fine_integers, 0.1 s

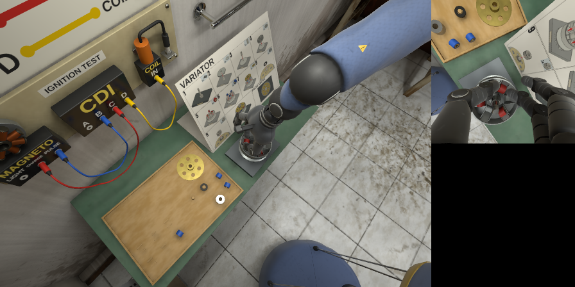R 736 -166 89, 20 5 -98, 80 -58 14, 28, tips 0 -18 177, 15 46 178, -15 19 178. Base. Camera 643 140 750, 22 -32 -92, -77 -64 4
73641,-16622,8876,27305,14177,3086,2817,0,-1833,17705,1517,4594,17836,-1517,1875,17828,0,0,0

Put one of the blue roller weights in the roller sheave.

73594,-16617,9398,27305,14178,3089,2840,0,-2025,17706,1517,4150,17832,-1517,1961,17822,0,4,0
